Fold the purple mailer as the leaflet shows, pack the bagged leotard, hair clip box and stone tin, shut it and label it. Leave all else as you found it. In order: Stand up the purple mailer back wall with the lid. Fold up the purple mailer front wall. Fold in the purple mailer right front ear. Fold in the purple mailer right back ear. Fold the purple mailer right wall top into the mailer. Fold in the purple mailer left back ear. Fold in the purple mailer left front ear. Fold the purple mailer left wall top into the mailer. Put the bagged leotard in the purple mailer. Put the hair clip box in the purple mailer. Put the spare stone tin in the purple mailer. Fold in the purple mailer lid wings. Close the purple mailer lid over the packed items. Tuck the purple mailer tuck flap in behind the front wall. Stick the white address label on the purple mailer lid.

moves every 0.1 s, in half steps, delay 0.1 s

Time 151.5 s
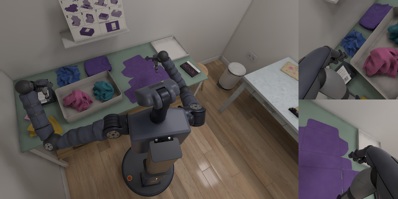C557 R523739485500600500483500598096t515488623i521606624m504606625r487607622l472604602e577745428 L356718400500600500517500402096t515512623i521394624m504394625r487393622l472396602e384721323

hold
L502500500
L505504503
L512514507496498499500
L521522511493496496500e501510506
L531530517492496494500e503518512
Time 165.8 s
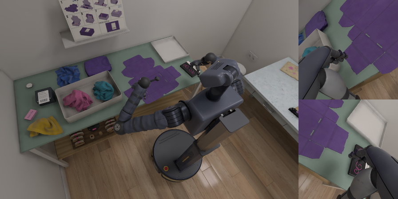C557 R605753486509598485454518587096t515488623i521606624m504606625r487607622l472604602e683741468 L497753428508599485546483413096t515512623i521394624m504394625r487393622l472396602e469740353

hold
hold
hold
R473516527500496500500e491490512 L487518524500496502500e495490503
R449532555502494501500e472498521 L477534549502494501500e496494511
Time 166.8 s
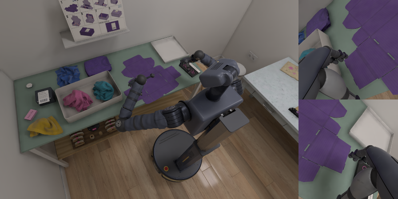C557 R586765506508599487447515583096t515488623i521606624m504606625r487607622l472604602e668744473 L488765446507599488554486417096t515512623i521394624m504394625r487393622l472396602e471744361

R438538568505492503500e438518508 L473540558504494501500
R438540568505494503500e436518507 L471542558503494503500
R437540566505494503500 L472542554503492503500
R442544561505494503500 L478548544e522526524
R451552553504494501500 L481558533502496501500
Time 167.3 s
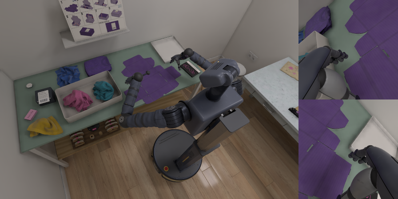C557 R570776523507599490442512580096t515488623i521606624m504606625r487607622l472604602e652747476 L481777461507599490559488420096t515512623i521394624m504394625r487393622l472396602e476749369

R466570539 L487568522
R479580523 L489566515
R490556511 L494542508
R499520502500500502500
hold
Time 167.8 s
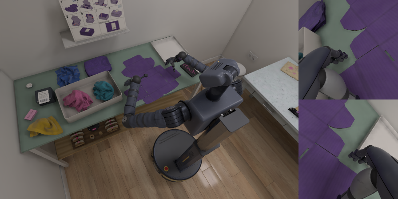C557 R565790529507599491440511579096t515488623i521606624m504606625r487607622l472604602e645750474 L478790464506599491560489420096t515512623i521394624m504394625r487393622l472396602e479753370

hold
hold
hold
R498500500
hold
hold
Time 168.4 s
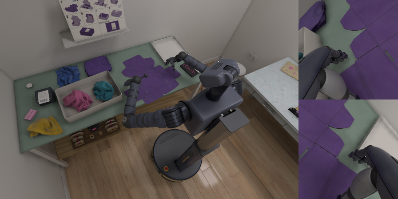C557 R565790529506599492440511579096t515488623i521606624m504606625r487607622l472604602e645750474 L478790464506599491560489420096t515512623i521394624m504394625r487393622l472396602e479753370

hold
R500514500 L502514500
R500528498 L501526498
R499534496 L501532496502500500500
R500530498 L501528496
R500518498 L501518498
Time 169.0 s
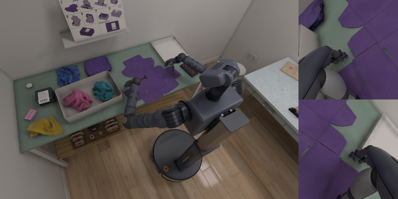C557 R565795529506599491440511579096t515488623i521606624m504606625r487607622l472604602e645752473 L478795464507599492560490420096t515512623i521394624m504394625r487393622l472396602e480755368

hold
hold
hold
R502504500 L500506500
R502508500 L500510500
R500510500
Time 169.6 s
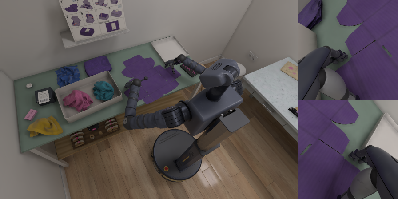C557 R565797529506599492440510579096t515488623i521606624m504607625r487607622l472604602e645753472 L478797464506600493560490420096t515512623i521394624m504394625r487393622l472396602e481755368

hold
R500508500
hold
L501508498
R504504489 L509504494
R507500478 L518500490
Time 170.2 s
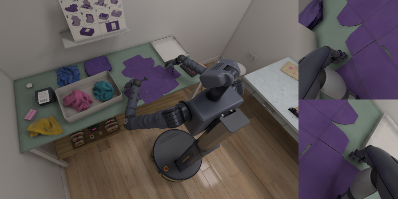C557 R565797529506600493440509580096t515488623i521606624m504607625r487607622l472604602e646753472 L479797463506600493560491420096t515512623i521394624m504393625r487393622l472396602e481756367

R513500468498502499500 L519500485498502499500
R520500464500504498500m501497501 L516500480498504499500m501502501
R527502457500506500500 L512502474498506499500
R531502449498508500500 L514502472498508500500m501502501
R536502442498508499500m500498501 L517502469500510500500m500503501
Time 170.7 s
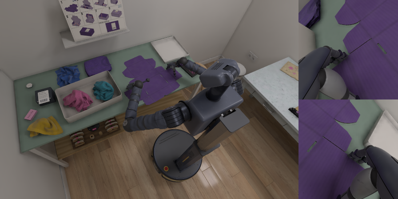C557 R570797519505600493443509582096t515488623i521606624m505607625r487607622l472604602e655757468 L483797459506600492557490419096t515512623i521394624m505392625r487393622l472396602e480756362

R539502437498510499500 L519502467500510498500
R538502434498510499500e548506476 L519502467498510499500m500504501
R538502436498510499500m500497501 L519502467498510499500
R535502440498508499500 L517502469500510498500
R532502445498508499500m500497500 L516504472500508498500m500503500
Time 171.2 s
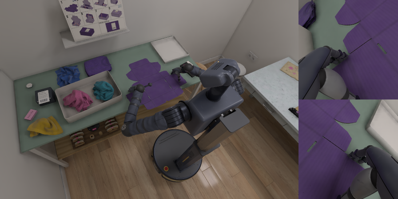C557 R580797503505600492451509587096t515488623i521606624m504607626r487607622l472604602e667759461 L488797450505600492549490413096t515512623i521394624m504393626r487393622l472396602e478754353

R526502453498508499500 L515504476498506500500
R522502462m499497500 L512502481498506500500m499503500
R511502479500502500500 L507502488
R504502493
hold
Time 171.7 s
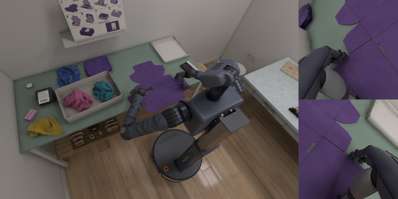C557 R585797493504600492455509589096t515488623i521606624m504606625r487607622l472604602e672760457 L491797445504600492545491411096t515512623i521394624m504394625r487393622l472396602e478753349

R500502500498500499500
hold
R500494502m500499500 L498496500m500502501
R502460508 L494462499
R501424514499500502500m501500500 L493428497500502498500
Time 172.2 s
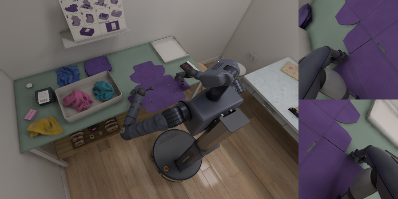C557 R585794494505599491455510589096t515488623i521606624m504605625r487607622l472604602e672759458 L490794445504600491545490411096t515512623i521394624m504396626r487393622l472396602e477752350

R503432522492502510500m500501500 L508438490500514500500m500499500e477468497
R503460528484502518500m500502500 L528470479500526500500m500498499
R503478532479502523500 L537490475502532500500
R502482533478504528500 L539494472502534500500
R502486533478504528500 L539494472500534500500
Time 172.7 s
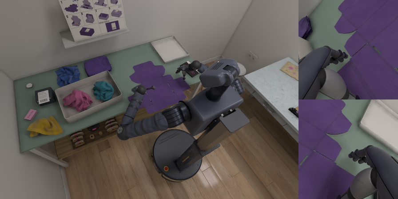C557 R585783500490597479455515588096t515488623i521606624m504606625r487607622l472604602e675755461 L496785441503600491527491404096t515512623i521394624m504394625r487393622l472396602e473745345

R502486533478504528500 L539494472500532500500
R503488532478504528500 L539494472502532500500
R503488532478504528500 L539494472502534500500
R503486532478504528500 L539496472502534500500
R502486533478504528500 L538496470500534500500
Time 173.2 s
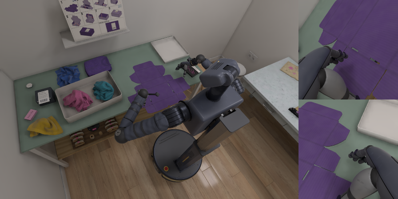C557 R585778508465585460453521586096t515488623i521606624m504606625r487607622l472604602e676755460 L506783433499600492496492400096t515512623i521394624m504394625r487393622l472396602e471740339

R502488533478504528500 L538494470500534500500
R501488531478502528500 L539494472502534500500
R501488531478502528500 L539494472501532498500
R499490531478504528500 L539496474500532498500
R494502526477504526500 L541506480500534500500
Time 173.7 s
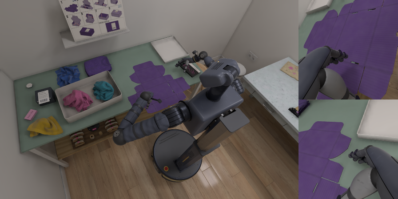C557 R584774516444562445449526582096t515488623i521606624m504606625r487607622l472604602e672757461 L517782425498600494465493407096t515512623i521394624m504394625r487393622l472396602e469736337

R487514522477504524500 L542518488500534500500
R480520519477504524500 L546524493500534500500
R478524520475506526500 L544526496500534500500
R478526520475506526500 L544528496500532500500
R477526518477504524500 L544528496500532500500
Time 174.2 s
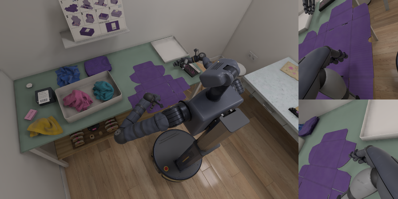C557 R579777521430533437445531577096t515488623i521606624m504606625r487607622l472604602e661761461 L528787423495600495437493423096t515512623i521394624m504394625r487393622l472396602e472743342

R475524516477504524500 L546526495500534500500
R477524516477504524500 L542528496500532498500
R486516510485502516500 L526532498500520498500
R495504503 L508534498
R500498498 L501536498
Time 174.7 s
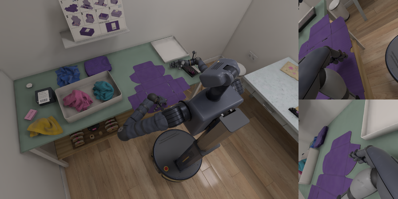C557 R574782525424508435441534573096t515488623i521606624m504606625r487607622l472604602e650762463 L538796422495600496420493441096t515512623i521394624m504394625r487393622l472396602e475749346

L500536498
L500538500
R496502499 L500536500
R479502491 L500522500
R460502479
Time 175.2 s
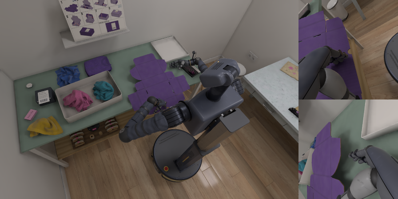C557 R573782524424508435441534573096t515488623i521606624m504606625r487607622l472604602e650762463 L538805422495600496420494440096t515512623i521394624m504394625r487393621l472396602e477751345

R451502475
R451504475
R451504477
R456504478 L500500500
R472502484 L500488500
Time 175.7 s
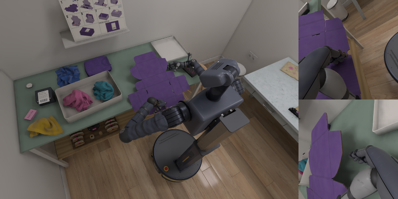C557 R560783518425508435441534573096t515488623i521606624m504606625r487607622l472604602e645766459 L538805422495600497420494440096t515512623i521394624m504394625r488393621l472396602e477751345

L500472500
R500500500 L500444502r499501500
L500426502500498500500
L497436507504490499500
L493460514507482496500
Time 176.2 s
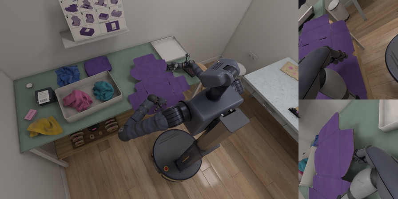C557 R558783517424508435441534573096t515488623i521606624m504606625r487607622l472604602e645766458 L538792422495600497421494439096t515512623i521394624m504394625r487394621l472396602e474747346

L492482520510474491500
L491498525512470491500
L490504527514468490500
L492506527514468490500
L491506525514468490500
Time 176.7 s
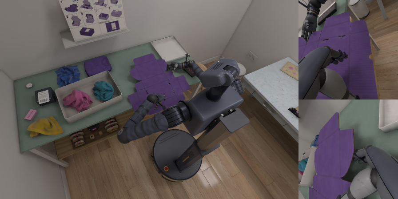C557 R558783517424508435441534573096t515488623i521606624m504606625r487607622l472604602e645766459 L536790429503600509442508419096t515512623i521394624m504394625r487394621l472396602e476748340

L491506525515468492500
L492504527515468492500
L492504527514468490500
L492506527514468490500
L493506524515470492500
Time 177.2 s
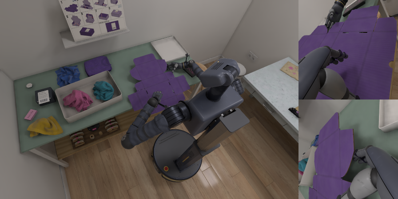C557 R558783517424508435441534573096t515488623i521606624m504606625r487607622l472604602e645766459 L533791437507597523470524408096t515512623i521394624m504394625r487394621l472396602e484756334

L497502513509482496500
L499500504
hold
hold
hold
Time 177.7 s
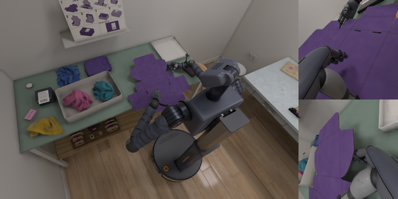C557 R558783517424508435441534573096t515488623i521606624m504606625r487607622l472604602e645766459 L533791439507596527478528407096t515512623i521394624m504394625r487394621l472396602e488759332

Lt517492502i501493497m500497500r500499500
Ri501499500 Lt548461497i503480490m500488498r500492498l499498499
Lt558431479i504471482m500467489r499486495l496494496
Lt535413460i505470476m501466486r497471484l492488490
Ri500501500 Lt494421455i503482483m501473484r496474482l491486488
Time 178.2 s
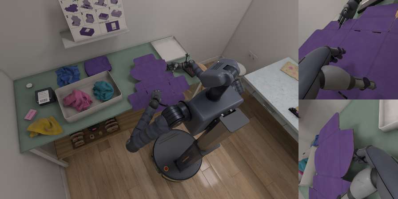C557 R558783516424508435441534573096t515488623i522605624m504606625r487607622l472604602e645766459 L533791439506596527478528407076t573461613i524370611m504369619r486382618l469392600e488759332

Lt477451471m501487489r497481485l492487487
Lt485482489i500497496m500492491r498491492
Lt490495498m500495495r499495495
Lt495498500i500499499
L502506501500496500500r500498497l500499499
